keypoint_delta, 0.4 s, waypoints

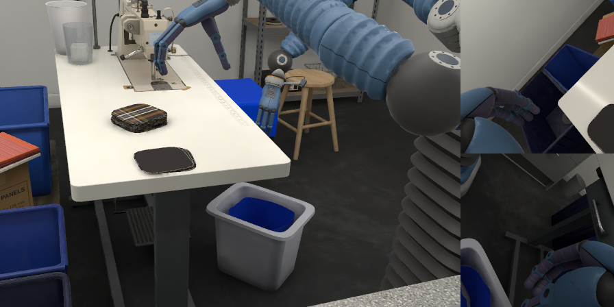R 164 688 1666, -9 98 18, -26 15 -95, 36, tips 15 16 144, 23 67 142, 6 67 142, -10 68 138. L -59 301 1050, 0 100 0, 96 0 29, 116, tips 15 27 139, 23 -111 142, 6 -111 142, -11 -111 137. Camera 1307, 2 43 90, 100 -5 0

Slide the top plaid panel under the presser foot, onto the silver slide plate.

R513352486442501467471490471t500500500 L500500500500500500500500500
